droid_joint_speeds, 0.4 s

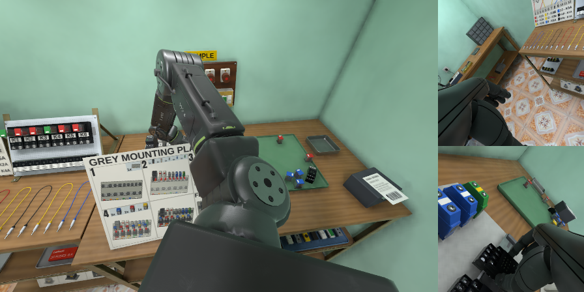R joints -62 132 -7 81 -56 64 -28, 327 -565 846, -5 4 -100, -91 -42 3, 13, tips 14 22 104, 14 57 105, 6 38 52, -8 36 47, -18 35 43. L joints 141 61 -122 114 88 -69 52, 507 258 1160, 0 0 -100, -100 0 0, 81, tips 13 10 103, 18 -89 104, 3 -90 105, -11 -90 102, -24 -88 86. Torso joints 727. Base. Head -75 43. Camera 75 -80 1403, 19 -71 -68, -97 -26 0

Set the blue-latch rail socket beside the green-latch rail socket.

[0.03, 0.00, -0.02, 0.03, -0.01, 0.00, 0.01, 0.82, -0.007, -0.075, 0.028, -0.007, 0.072, 0.028, 0.000, 0.000, 0.000, 0.000, 0.000, 0.000, 0.000, 0.000, 0.000, 0.00, 0.00, 0.00, 0.00, 0.00, 0.00, 0.00, 0.00, 0.000, 0.000, 0.000, 0.000, 0.000, 0.000, 0.000, 0.000, 0.000, 0.000, 0.000, 0.000, 0.000, 0.000, 0.000, 0.000, 0.000, 0.000, 0.000, 0.00, 0.00]
